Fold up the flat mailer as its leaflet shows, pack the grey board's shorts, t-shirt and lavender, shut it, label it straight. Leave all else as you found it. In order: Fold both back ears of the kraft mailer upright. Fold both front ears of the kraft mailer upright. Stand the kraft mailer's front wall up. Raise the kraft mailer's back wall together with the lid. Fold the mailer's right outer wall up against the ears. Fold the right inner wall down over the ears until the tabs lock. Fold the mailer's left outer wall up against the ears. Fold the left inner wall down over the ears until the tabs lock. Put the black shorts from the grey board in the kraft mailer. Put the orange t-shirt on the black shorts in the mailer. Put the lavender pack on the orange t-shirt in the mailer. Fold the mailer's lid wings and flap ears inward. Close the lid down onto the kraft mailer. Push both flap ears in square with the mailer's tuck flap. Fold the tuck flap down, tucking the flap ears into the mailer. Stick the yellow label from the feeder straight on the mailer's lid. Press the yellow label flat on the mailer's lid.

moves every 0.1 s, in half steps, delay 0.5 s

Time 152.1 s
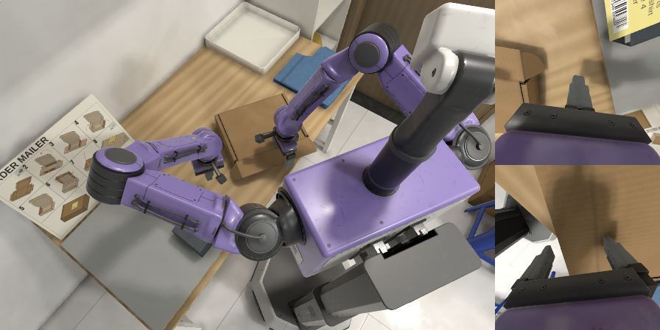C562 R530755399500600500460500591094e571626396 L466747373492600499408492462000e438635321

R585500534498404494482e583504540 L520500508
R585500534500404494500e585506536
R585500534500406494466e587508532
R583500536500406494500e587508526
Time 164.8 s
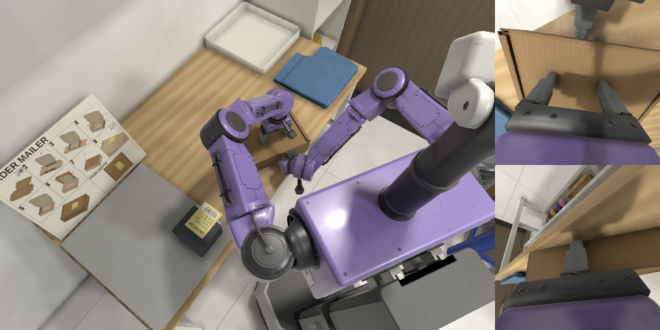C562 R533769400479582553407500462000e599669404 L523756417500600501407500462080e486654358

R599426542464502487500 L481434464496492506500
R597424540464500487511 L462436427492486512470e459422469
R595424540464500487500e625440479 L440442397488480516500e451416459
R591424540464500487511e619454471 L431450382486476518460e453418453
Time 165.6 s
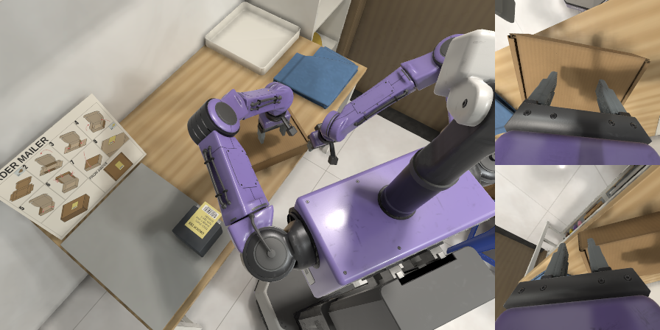C562 R562748406492597523406500466039e630647409 L519743409496600498410496458059e482642354

L425484372482474520500e477450451
L425484372482474520500e477454451
L425488372484474520500e479458452
L429494372484474518500e481464454
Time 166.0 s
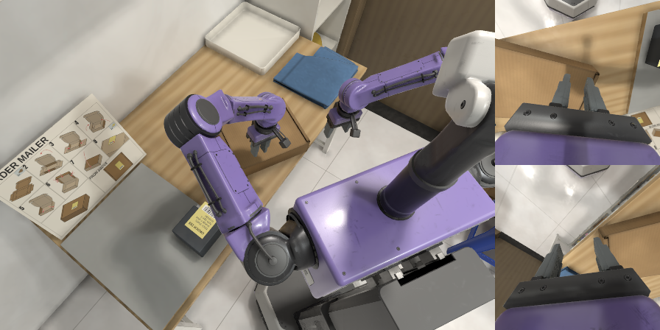C562 R578735413498600504406500466060e650640403 L507736389487599489418483446029e474629346

L431508372486478518500e481476462
L433524376486480516500e481492472
L435542383488484514500e478508484
L440554393490486510500e478520494
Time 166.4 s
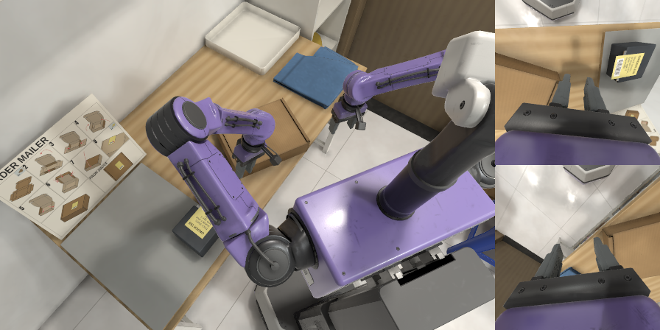C562 R580733414500600500406500466060e654640402 L494733367479595477429469436029e469619338

L460542425494490508500e484518500
L481522462e492510502
L494506488e498504502
Le500500502
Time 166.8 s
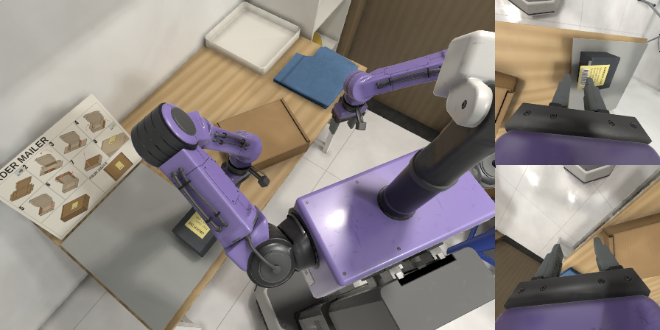C562 R580733414500600500406500466060e654640402 L482735346474591467442458431029e465615330

L500500500
L498500506
L485500532
L473504555
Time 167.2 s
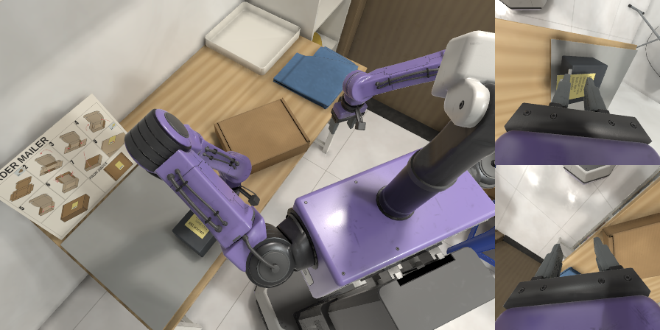C562 R580733414500600500406500466060e654640402 L475741334472588463447453429029e462617329

L471526561498500498500e494534520
L475548547e493550530
L485550526e491550526
L492538510e496534518
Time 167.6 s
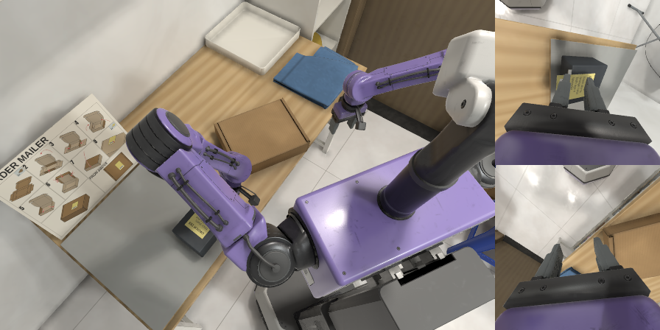C562 R580733414500600500406500466060e654640402 L475741334472588463448453429029e462618329

L498524502
L500518496
L496512492
L490504486
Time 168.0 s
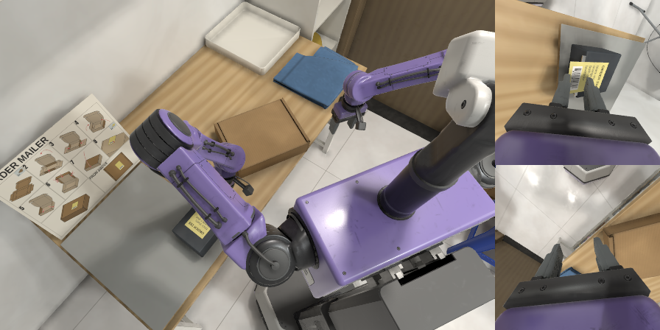C562 R580733414500600500406500466060e654640402 L471746344472588461447453430029e462622332

L488494486
L490484488
L492478490
L492476488
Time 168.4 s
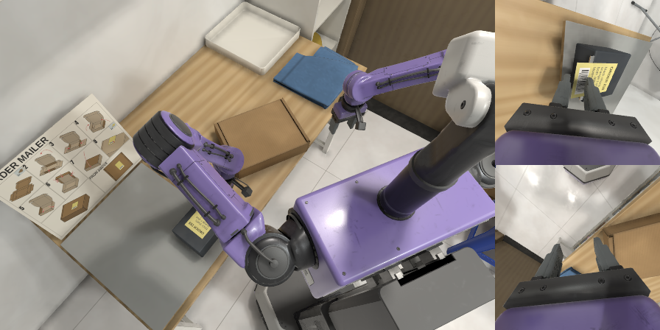C562 R580733414500600500406500466060e654640402 L470751344472588462447453429029e461627335

L496480494
L500486498
hold
hold
